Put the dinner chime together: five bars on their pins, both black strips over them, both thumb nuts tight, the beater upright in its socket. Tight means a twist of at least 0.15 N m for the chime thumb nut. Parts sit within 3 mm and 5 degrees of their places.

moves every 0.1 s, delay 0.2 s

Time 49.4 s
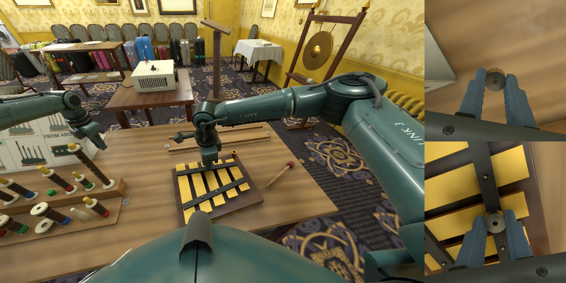C543 R494609329500600500477500597022e565536315 L379613355501600501592500461022e384538282

R501500500
R501500500500496501500
R500500500500476500500
R500500500500455500500
R500500500500443500500
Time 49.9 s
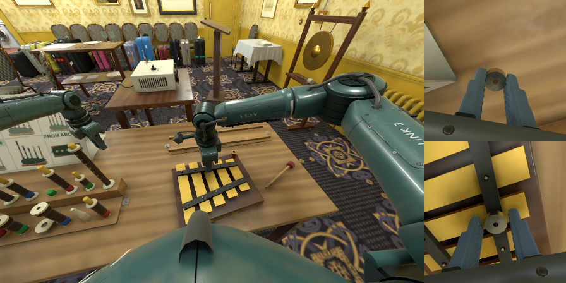C543 R494609328500600500475500597031e565536315 L379613355501600501592500461022e384538282

R500500500500441500500
R500500500500441499500
R500500500500441499500
R500500500500441500500
R500500500500441500500
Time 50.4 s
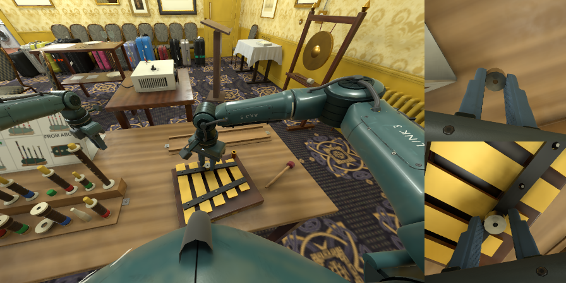C543 R494609328500600500407500538031e565537315 L379613355501600501592500461022e384538282

R500500500500441500500
R500500500500441500500
R500500500500440500500
R500500500500440500500e499498500
R500500500500441500500
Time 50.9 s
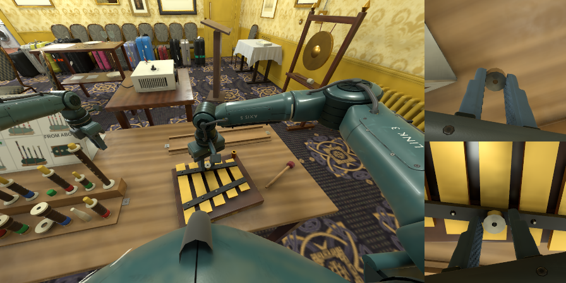C543 R494609328500600500415500447031e566539315 L379613355501600501592500461022e384538282

R500500500501441500500
R500500500500441500500
R500500500500441499500
R500500500500441499500
R500500500500440500500
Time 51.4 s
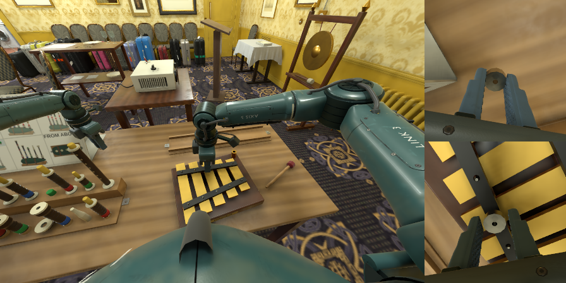C543 R494609328500600500516500401031e566539315 L379612355501600501592500461022e384538282

R500500500500441500500
R500500500500441500500
R500500500500441500500
R500501500500441499500
R500501500500441499500
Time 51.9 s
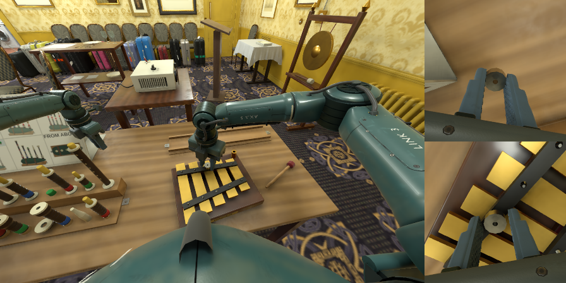C543 R494609328500600500589500455031e566540315 L379612355501600501592500461022e384538282

R500500500500440500500e499496500
R500500500500441500500
R500500500500445500469
R500500500500464500500
hold
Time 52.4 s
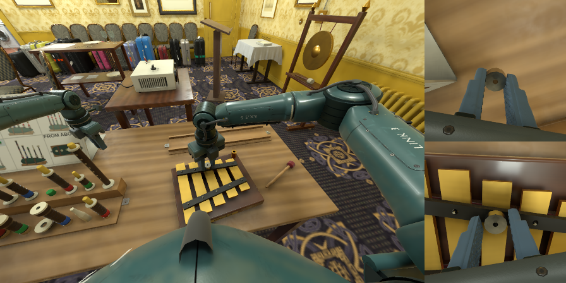C543 R494609328500600500577500564031e566539315 L379612355501600501592500461022e384538282

hold
R500500500500504500500
R500500500500523500500
R500500500500545500500
R500500499500557500500
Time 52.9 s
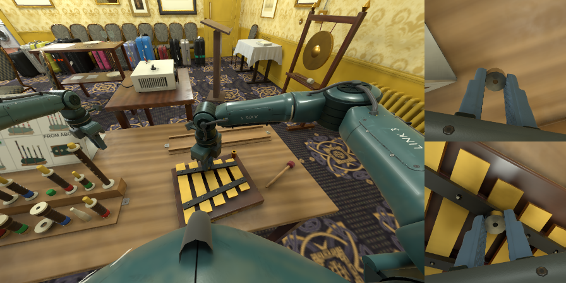C543 R494609329500600500554500584022e566540315 L379612355501600501592500461022e384538282

R500500499500559500500
R500500499500559500500
R500500499500559500500
R500500499500559501500e499495500
R499500499500559501500
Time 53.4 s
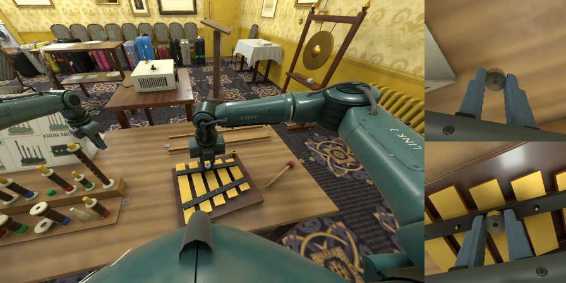C543 R494609328500600500600500507022e566540315 L379612355501600501592500461022e384538282

R499500499500560501500
R499500499500559501500
R499500499500559501500
R499500500500559501500
R499499500500559501500
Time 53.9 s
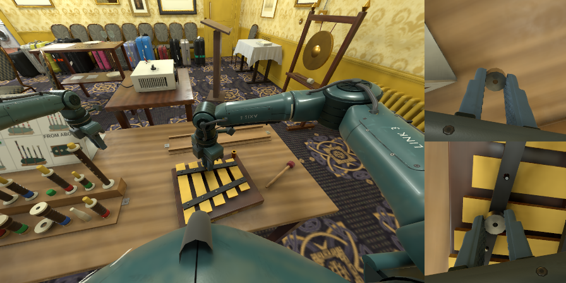C543 R494609328500600500563499423022e566539315 L379612355501600501592500461022e384538282

R499499500501559501500
R499499500501560501500e499495500
R499499500501560501500
R499499500500559501500
R499499500500559501500
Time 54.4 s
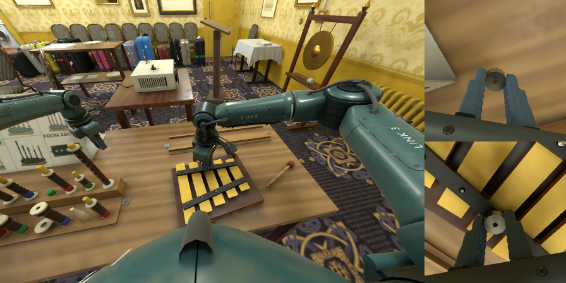C543 R494609328500600500455500411022e566539315 L379612355501600500592500461022e384538282

R499499500500560501500
R499499500500560501500
R499499500500559501500e498495500
R500499500500559501500
R500499500501559501500
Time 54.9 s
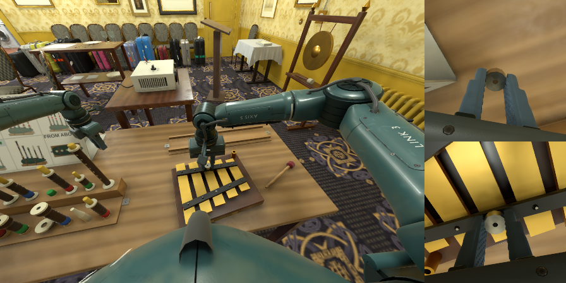C543 R494609328500600500400500496022e566538315 L379613355501600501592500461022e384538282

R500499500501559501500
R500499500500559501500
R500499500500556501500
R500499500500536501500
R500499500500514500500
